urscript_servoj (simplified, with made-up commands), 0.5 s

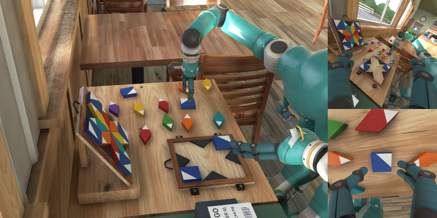R joints 100 101 -57 124 -75 90 -26, 424 -323 55, 0 0 -100, -25 -97 0, 67, tips 0 -43 145, 12 41 147, -12 41 147. L joints 68 61 27 99 122 -91 84, 490 251 298, 20 -96 -21, -90 -26 35, 126, tips 0 75 145, 12 -74 147, -12 -74 147. Torso joints 315. Base. Camera 925 829 801, -27 -79 -55, -95 32 1
right: servoj([1.7501, 1.7641, -1.0014, 2.1634, -1.3161, 1.5727, -0.4463])
right: rq_move(120)
right: set_thumb([0.000, -0.043, 0.145])
right: set_index([0.012, 0.041, 0.147])
right: set_middle([-0.012, 0.041, 0.147])
left: servoj([1.1851, 1.0585, 0.4691, 1.7293, 2.1220, -1.5837, 1.4674])
left: rq_move(0)
left: set_thumb([0.000, 0.075, 0.145])
left: set_index([0.012, -0.074, 0.147])
left: set_middle([-0.012, -0.074, 0.147])
set_torso([0.315])
set_base([0.000, 0.000, 0.0000])

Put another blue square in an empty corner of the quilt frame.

right: servoj([1.6967, 1.7432, -1.0272, 2.1659, -1.3653, 1.5157, -0.4167])
right: rq_move(119)
right: set_index([0.012, 0.042, 0.147])
right: set_middle([-0.012, 0.042, 0.147])
set_base([0.000, 0.000, 0.0001])
